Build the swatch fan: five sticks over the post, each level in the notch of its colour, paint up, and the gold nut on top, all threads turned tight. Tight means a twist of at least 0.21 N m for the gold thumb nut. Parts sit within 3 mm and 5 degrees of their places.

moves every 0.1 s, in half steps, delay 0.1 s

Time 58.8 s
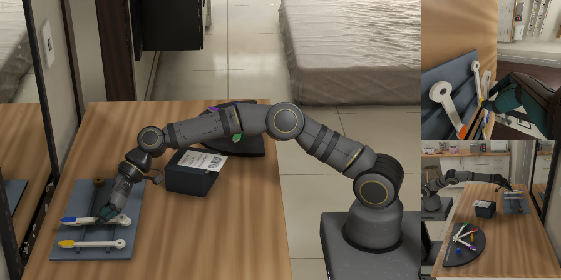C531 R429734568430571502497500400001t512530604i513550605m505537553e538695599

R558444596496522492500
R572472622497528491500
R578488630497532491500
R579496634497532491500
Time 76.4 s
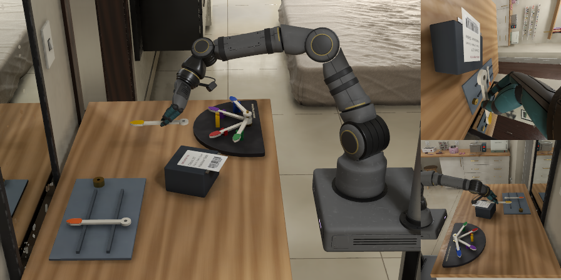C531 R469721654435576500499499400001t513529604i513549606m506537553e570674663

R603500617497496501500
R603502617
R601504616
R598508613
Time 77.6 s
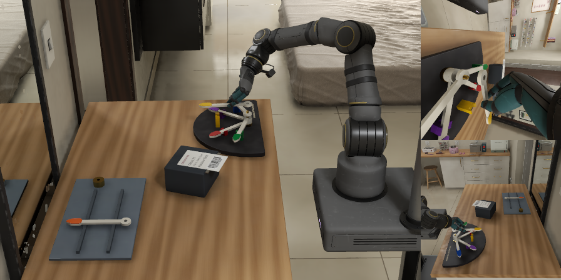C531 R506736695434575497502497400001t513529604i513549606m506537553e589676673

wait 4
R498500499
R496500499
hold
hold
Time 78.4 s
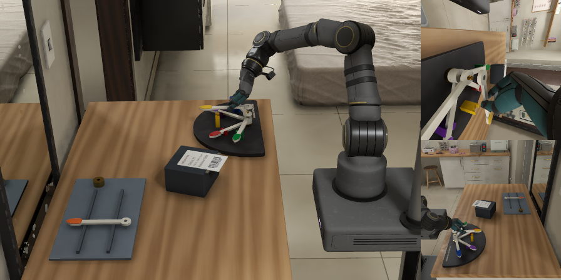C531 R506736695434575497502497400001t513529604i513549606m506537553e589676673

hold
R501508504
R500516506499500502500
R499520508
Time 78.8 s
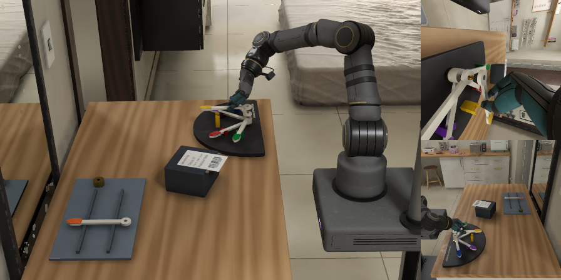C531 R506738696434575497502497400001t513529604i513549606m506537553e589677674

R498518506
R499516502
R500514500
hold
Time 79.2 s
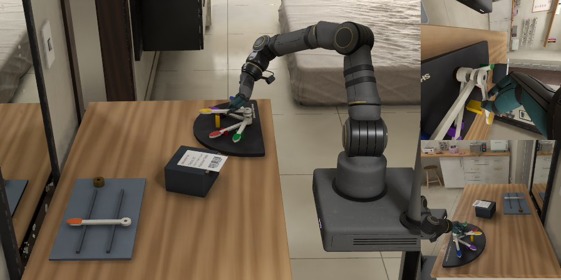C531 R506741696434575497502497400001t513529604i513549606m506537553e589678675

hold
hold
R498506499
R497510501500498500500
R497514501
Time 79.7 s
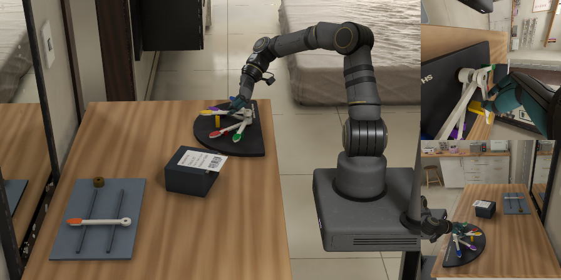C531 R506742696434575497502497400001t513529604i513549606m506537553e589679676

R497512501
R498508499
hold
hold
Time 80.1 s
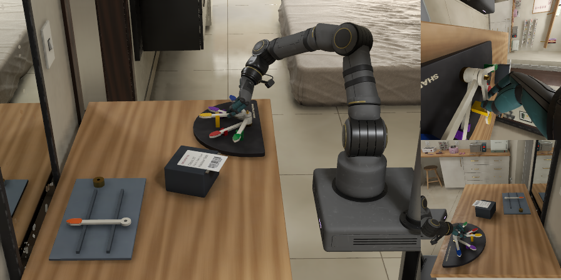C531 R506744697434575496503497400001t513529604i513549606m506537553e589679677

hold
Rt500505498i501494498
Rt499500500i500499500
Rt500499500i500501500
Rt500499500i500502500
Rt501498500i500502500
Rt500497500i499503500
Rt500493500i499507500m500500502
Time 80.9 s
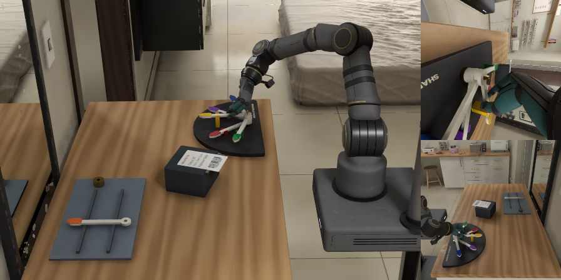C531 R506744697434575496502497400006t513526605i513552606m506537553e589679677

Rt500495500m500499506
hold
Rm500500503
Rm500500502
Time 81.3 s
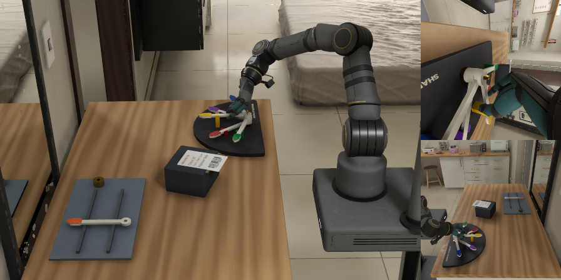C531 R506744697434575496502497400013t513521605i512558606m506536560e589679677

Rm500500502
Rm500499503
Rm499500502
R500488500m499500502
R500468500
R500452500m500501501
R498446499
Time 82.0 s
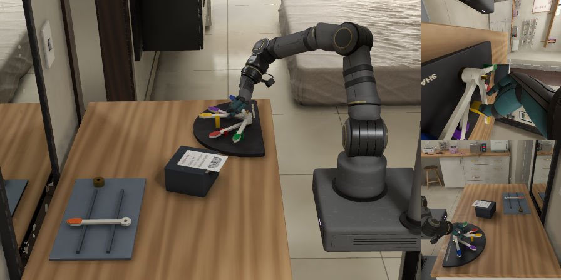C531 R506740697434575496502497400013t513521605i512558606m505536562e589678675

R498458499
R498474499
hold
hold
